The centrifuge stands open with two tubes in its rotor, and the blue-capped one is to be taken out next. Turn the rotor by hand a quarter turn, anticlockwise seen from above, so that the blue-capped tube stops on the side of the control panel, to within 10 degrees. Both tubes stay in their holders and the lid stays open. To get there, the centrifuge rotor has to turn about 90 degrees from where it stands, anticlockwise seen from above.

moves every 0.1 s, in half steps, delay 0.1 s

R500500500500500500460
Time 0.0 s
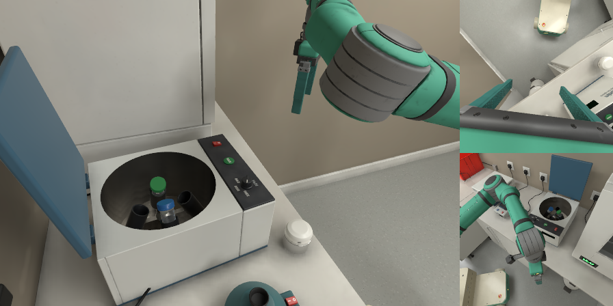C537 R553589434500600500459500409128e546531339

R496498495500498500460
R487496486500496500460
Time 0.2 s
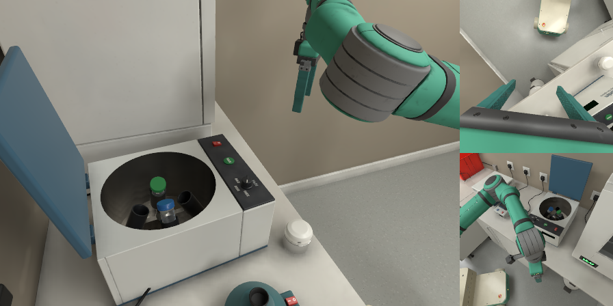C537 R552589434500600500460500408088e546531338

R474492476500490500476
R460490464500486500500
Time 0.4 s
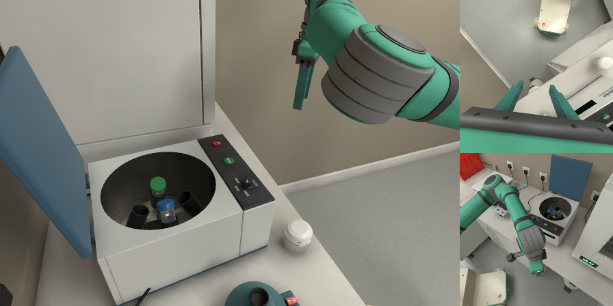C537 R550588432500600500463500407064e546531336

R448488448500482500500
R435486435500476500500e517494441
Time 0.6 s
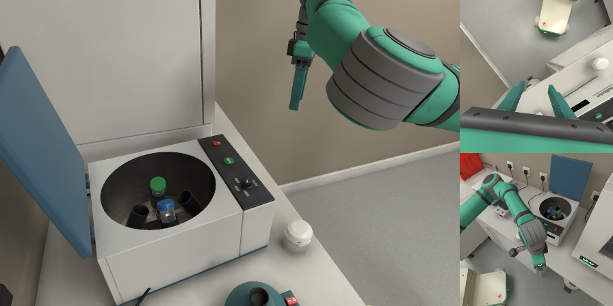C537 R544587426500600500469500405064e547531331

R423486427500474500500e520492439
R418488419500472500500e522496439
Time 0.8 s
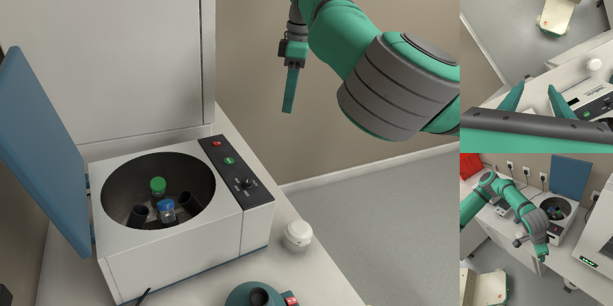C537 R538585421500600500476500403064e548531327

R413490415500470500500e521500441
R412492412499472502500e522500448
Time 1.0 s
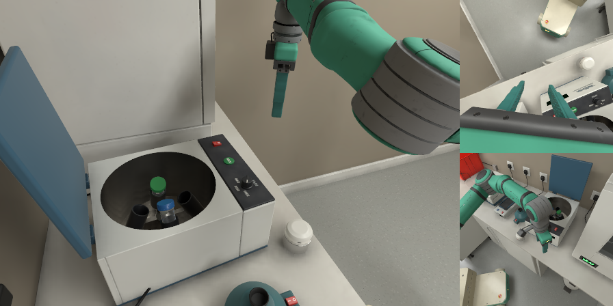C537 R529584412501600501487501401064e551530320

R412494414499472502500e518502455
R413496415499470502500e517502464
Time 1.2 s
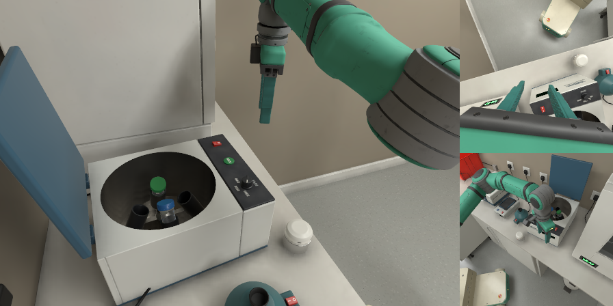C537 R517583400500600501500501400064e554531312

R412502414499470502500e514504469
R411506416499472502500e510504476
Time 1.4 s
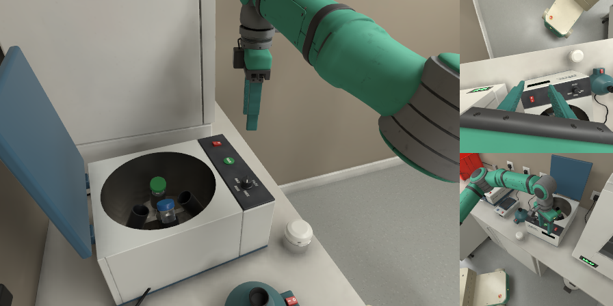C537 R510583393500600501509501400064e555531310

R414508418497472501500e506506483
R419512425497474501500e503508490
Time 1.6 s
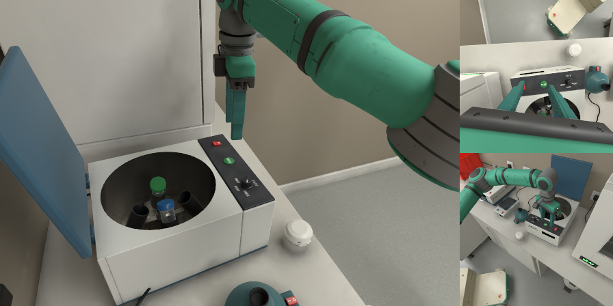C537 R498584382501600500522500402064e556532307

R425516432499476502500e500510496
R434520441499478502500e498510499
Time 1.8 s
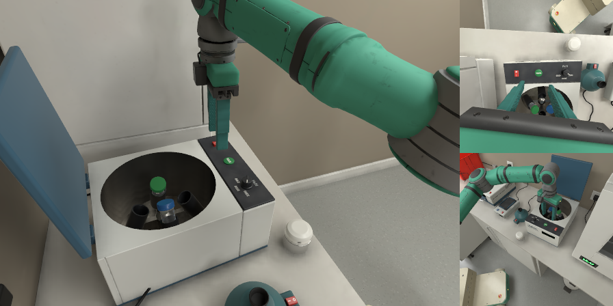C537 R490586374501600500531500405064e556534306

R444520451499482502500
R455522461499486502500
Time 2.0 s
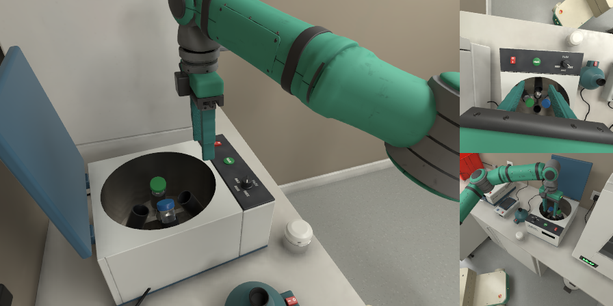C537 R483588368501600500537500407064e555535306

R468520475499490502500
R480516485499494502500
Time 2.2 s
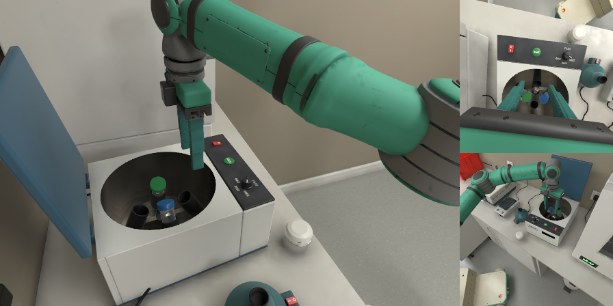C537 R480590366501600501541500409064e555537307

R487510491
R491506491
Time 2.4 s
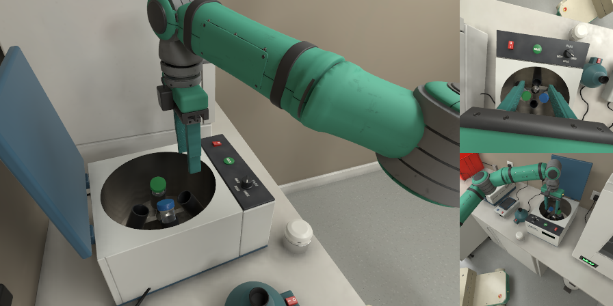C537 R478592365501600500542500409064e555537308

R496502494
hold
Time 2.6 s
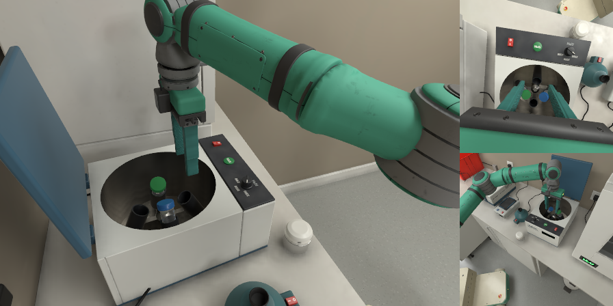C537 R478592364500600500542500409064e554538308

R499498502
R499498506
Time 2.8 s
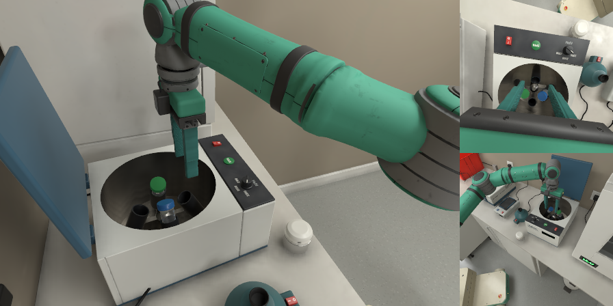C537 R478592363500600500542500409064e555538307

hold
hold
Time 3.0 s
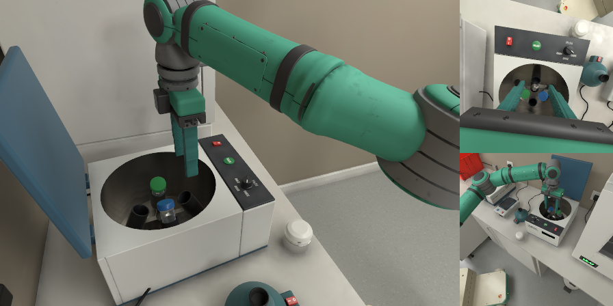C537 R478592364500600500542500409064e555538307

R499500502
R499502502
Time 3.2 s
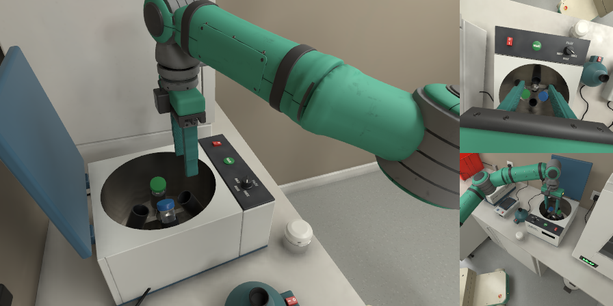C537 R478592364500600500542500409064e555538308

R500512500
R498526499
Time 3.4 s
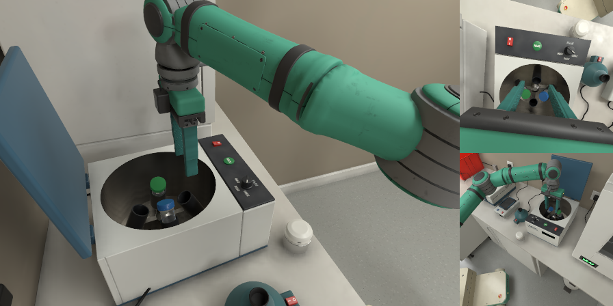C537 R478593364500600500542500409064e555538307

R496546498e499518493
R497562496e500526491
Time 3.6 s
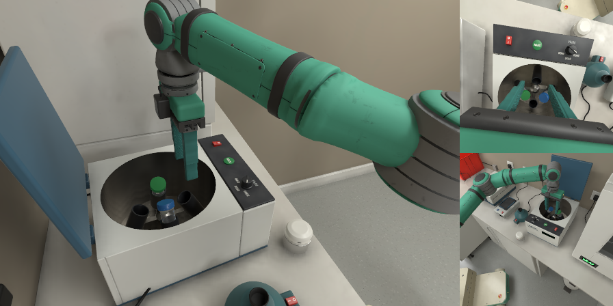C537 R477598364500600500542500409064e554540307

R499572497e498538490
R498576499e500542491
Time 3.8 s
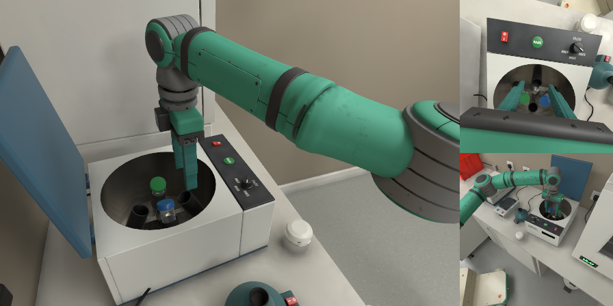C537 R477605364500600500542500409064e554544306

R500570500e500538491
R501560498e501532494
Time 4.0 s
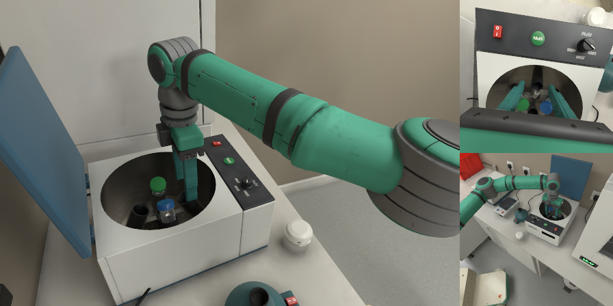C537 R477613364500600500542500409064e554548305

R500544500500502500500
R500528500
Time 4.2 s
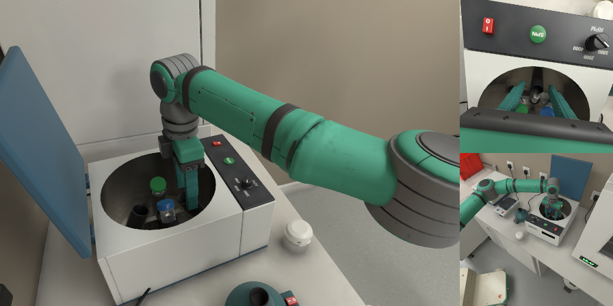C537 R477618364500600500542500409064e554551305

R500516500
R500508500
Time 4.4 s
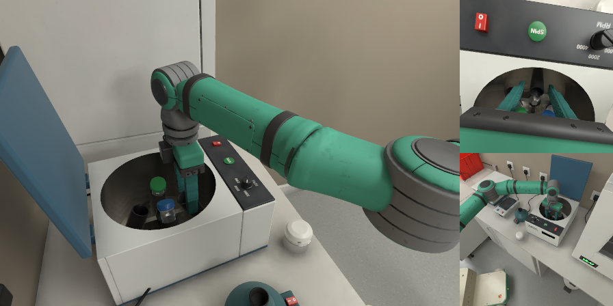C537 R477620364500600500541500409064e554552305

hold
hold
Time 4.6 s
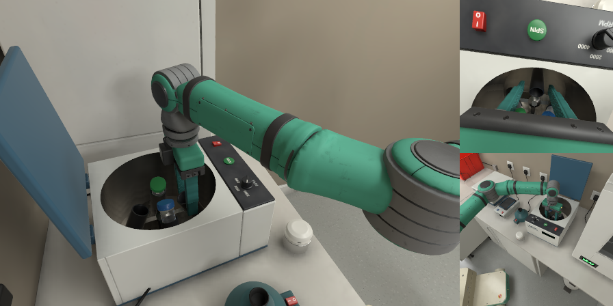C537 R477621364500600500541500409064e554553305

R500500500499500502472
hold
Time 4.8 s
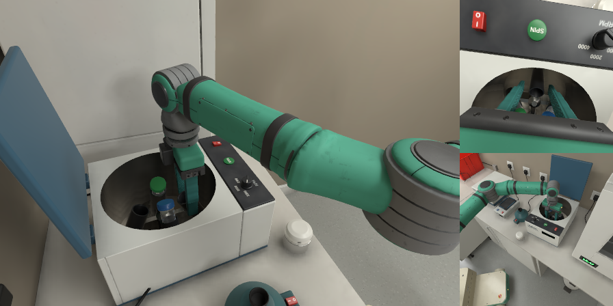C537 R477621364500600500541500409050e554553305

hold
hold
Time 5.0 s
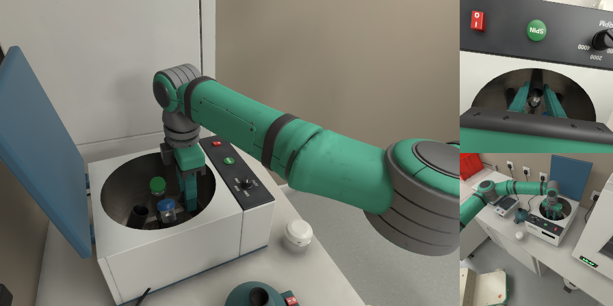C537 R477621364500600500541500409038e554553305

hold
R498500504500494500500
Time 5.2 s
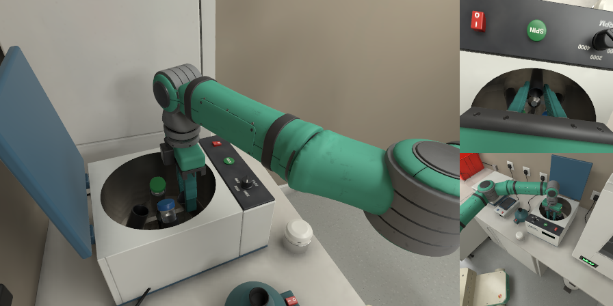C537 R477621364500600500541500409038e554553304

R496500507500486500500
R493500510500476500500
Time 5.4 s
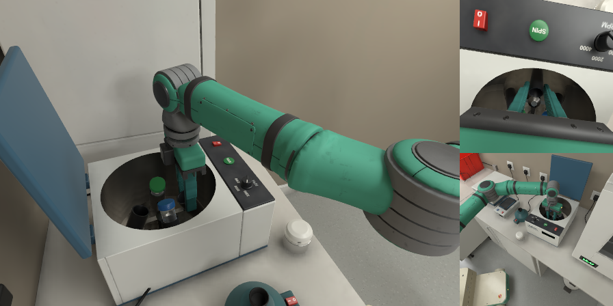C537 R477621364500600500546500411038e554553305

R490500515500464500500
R484500519500450500500e487494525
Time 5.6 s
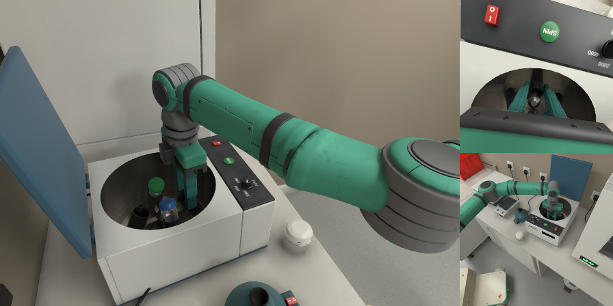C537 R476621366500600500558500418038e553553307

R480500521500442500500e484492530
R477500519500438500500e485496533
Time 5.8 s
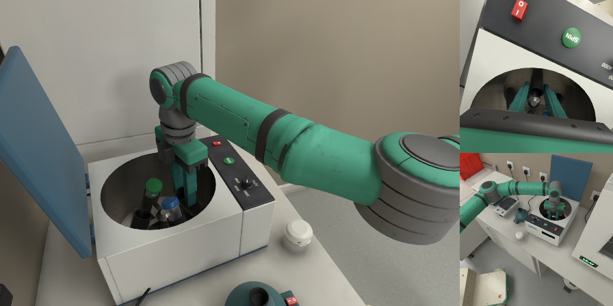C537 R474621368500600500574500433038e552552310

R476500517500438500500e484500535
R472500515500438500500e484500535
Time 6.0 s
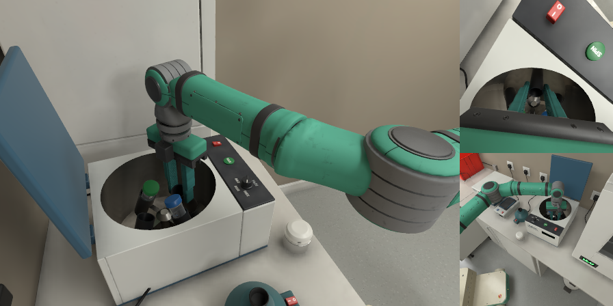C537 R471621370500600500588500453038e550552313

R471500512500438500500e487498534
R471500508500438500500e488498532
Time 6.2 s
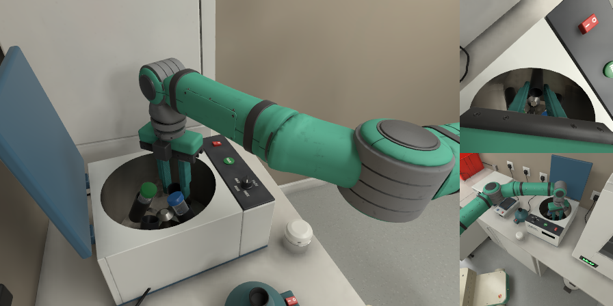C537 R468621371500600500597500475038e548552317

R470500505500438500500e488500532
R472500501500440500500e490500529
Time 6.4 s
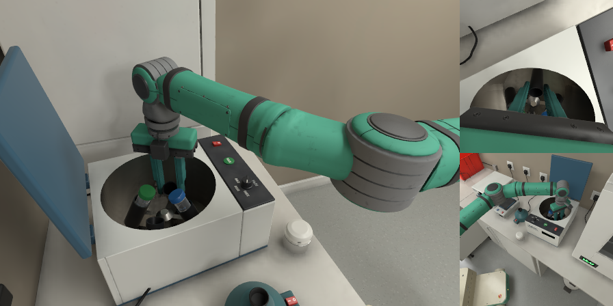C537 R465621372500600500600500498038e547552321

R474500498500444500500
R478500495500452500500
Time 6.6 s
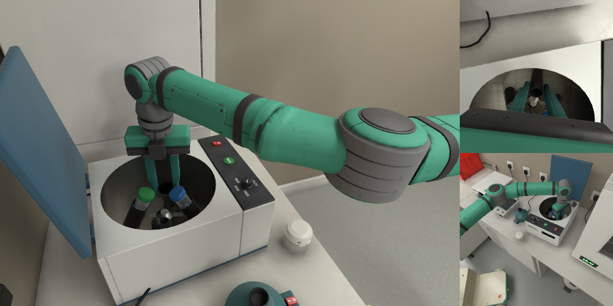C537 R462621371501600500598499520038e546552324

R482500495499462502500
R487500495499472502500
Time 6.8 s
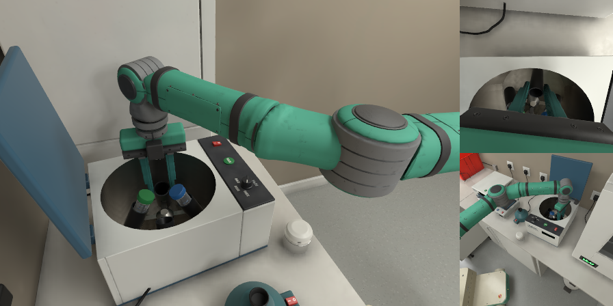C537 R460621371501600500594499534038e545552326

R493500496499484502500
R496500498499492502500
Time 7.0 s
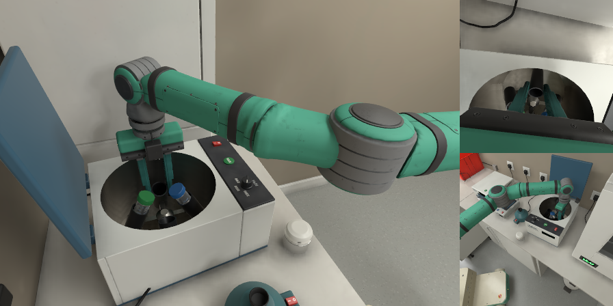C537 R459621371501600500591499541038e545553327

hold
hold
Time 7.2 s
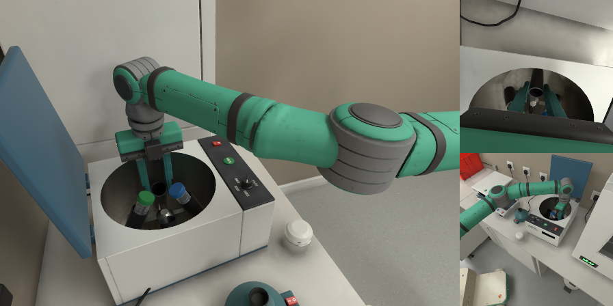C537 R459621370501600500591499542038e545553327

R500500500499500502526
hold
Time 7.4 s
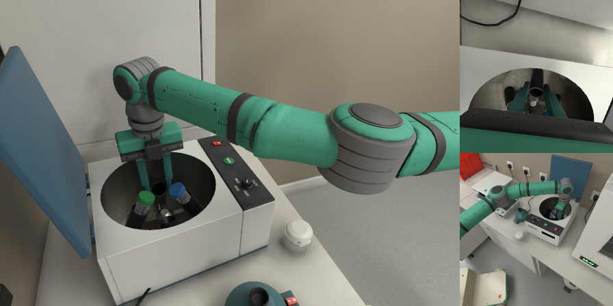C537 R459621371501600500591500542040e545553327

hold
hold
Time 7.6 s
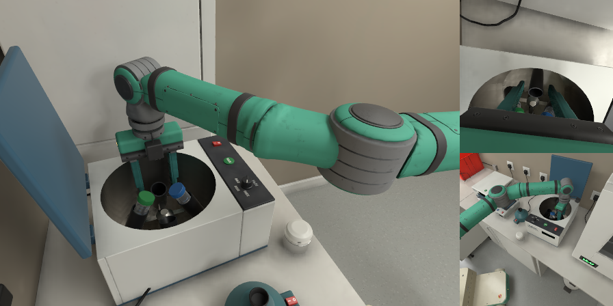C537 R459621370500600500591500542064e545553327

hold
R500490500
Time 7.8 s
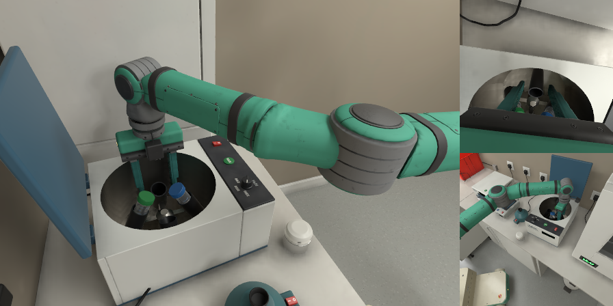C537 R459621370500600500591500542064e545553327

R500478500
R500456500
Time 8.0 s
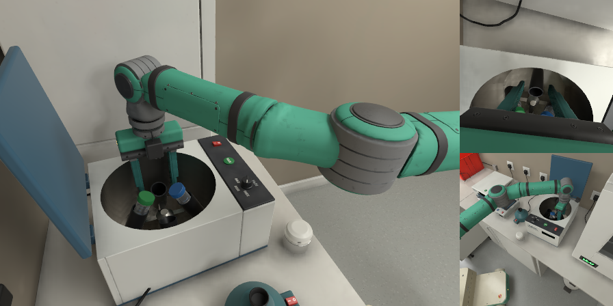C537 R459619370500600499591500542064e545552327

R500434500e501460507
R504416500e504450506
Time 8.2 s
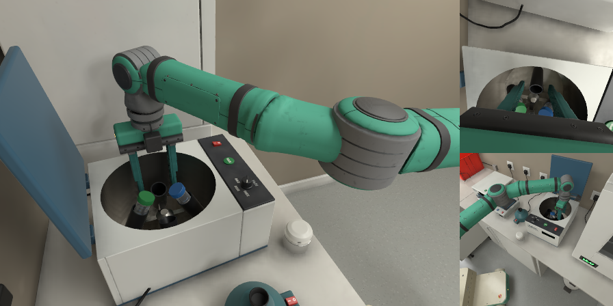C537 R459614370500600500591500542064e545550327

R509406500e505448503
R519408498e510450494
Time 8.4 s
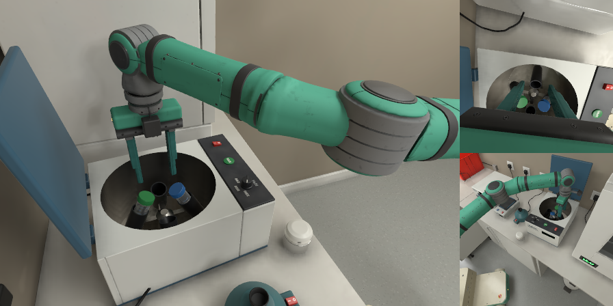C537 R460602370500600500591501542064e546542327

R530418499e514454482
R536432500
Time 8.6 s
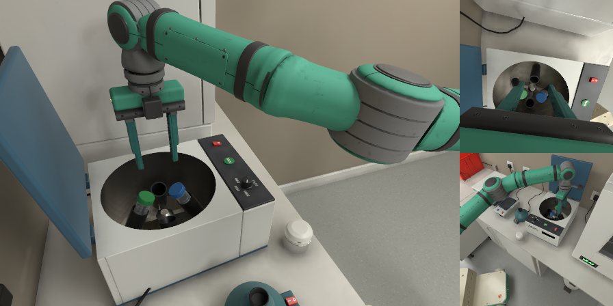C537 R463593370499600500591501542064e547537325

R536448500501500498500
R527466500
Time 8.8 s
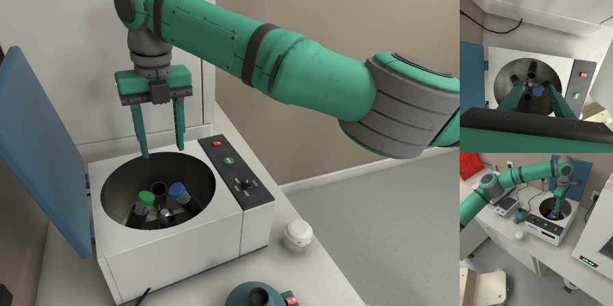C537 R467587370499600500591501542064e549534322

R518480500
R511492501
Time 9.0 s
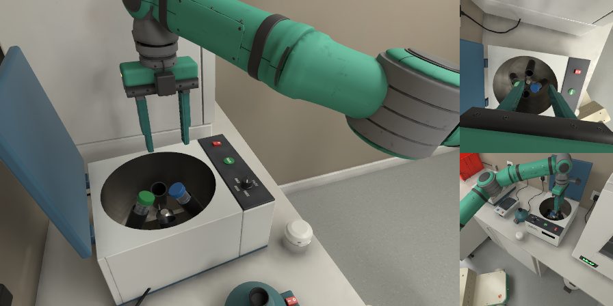C537 R469584370500600500591500542064e550533321

hold
hold
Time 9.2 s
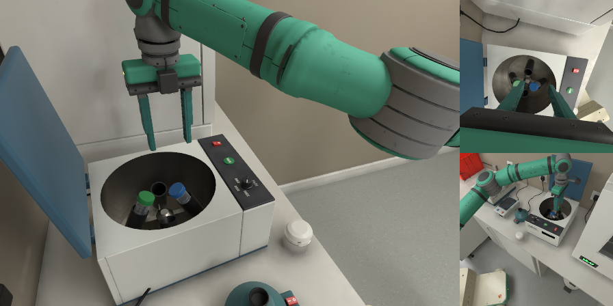C537 R469584370500600500591500542064e550533320

R500500500
hold
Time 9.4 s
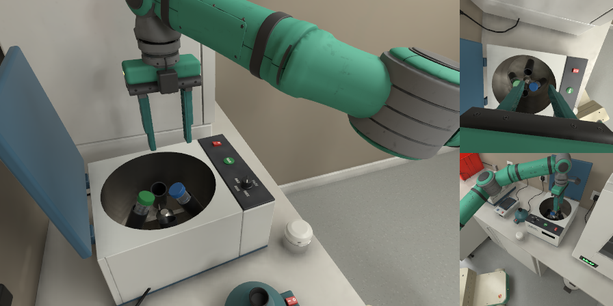C537 R469584370500600500591500542064e550533321

hold
hold
